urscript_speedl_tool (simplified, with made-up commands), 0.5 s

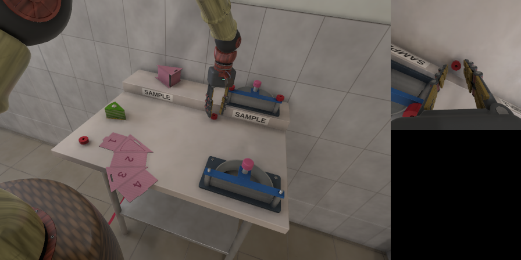R 121 471 699, 0 100 0, -97 0 -25, 44. Camera 515, 5 64 77, 100 -8 0

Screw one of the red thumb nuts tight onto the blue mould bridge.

speedl(in_tool([0.000, 0.000, 0.031, 0.00, 0.00, 0.00]), a=5)
rq_move(249)
